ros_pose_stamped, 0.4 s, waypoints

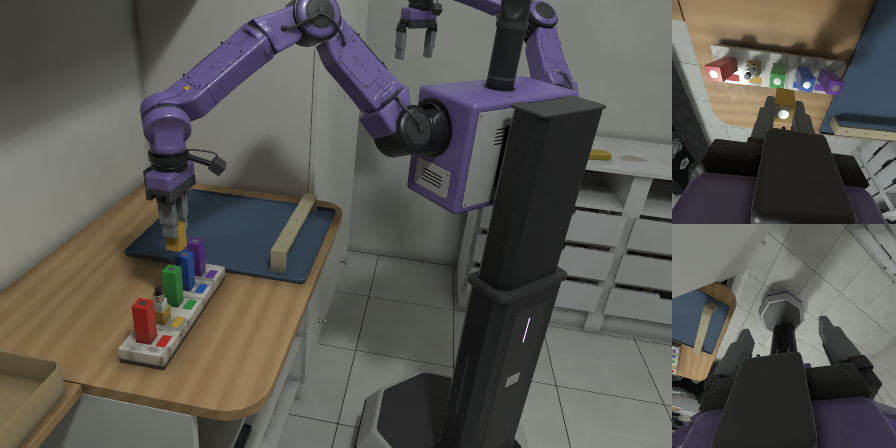R 465 -102 418, 0 0 -100, 0 -100 0, 94. L 150 712 196, 0 -1 -100, 68 -73 0, 27. Base. Camera -778 986 704, 73 -51 -46, -54 -84 6
right_pose: {position: {x: 0.4646, y: -0.1022, z: 0.4183}, orientation: {x: -1.000, y: 0.000, z: 0.000, w: 0.001}}
right_gripper: {position: 0.0940}
left_pose: {position: {x: 0.1500, y: 0.7116, z: 0.1963}, orientation: {x: 0.930, y: 0.368, z: -0.002, w: 0.002}}
left_gripper: {position: 0.0275}
base: {forward: 0.0000, left: 0.0000, turn_left: 0.000}

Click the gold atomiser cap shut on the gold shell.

right_pose: {position: {x: 0.4648, y: -0.1019, z: 0.4175}, orientation: {x: -1.000, y: 0.000, z: 0.000, w: 0.000}}
left_pose: {position: {x: 0.1019, y: 0.7663, z: 0.1643}, orientation: {x: 0.916, y: 0.400, z: -0.001, w: -0.003}}
left_gripper: {position: 0.0187}
base: {forward: 0.0005, left: 0.0000, turn_left: 0.000}
